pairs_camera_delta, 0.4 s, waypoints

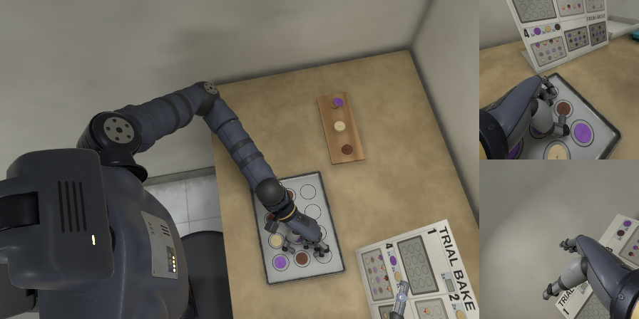R 331 256 636, 60 -80 6, 74 52 -43, 96, tips 15 -12 123, 21 106 124, 4 106 125, -13 107 122, -28 104 102. L 176 265 1035, 0 84 55, -98 -11 17, 30, tips 16 -16 107, 16 -78 107, 6 -43 74, -10 -40 66, -21 -39 60. Camera 1091, -12 -38 -92

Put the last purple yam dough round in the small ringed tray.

R: position x=+0 y=+0 z=+0 | L: position x=+30 y=-110 z=+13 rotation rx=-11.9 ry=-13.7 rz=-17.5 grip=+1 thumb thumb_x=+0 thumb_y=+0 thumb_z=+0 index index_x=-1 index_y=+0 index_z=+0 middle middle_x=+0 middle_y=+0 middle_z=+0 ring ring_x=+0 ring_y=+0 ring_z=+0 little little_x=+0 little_y=+0 little_z=+0
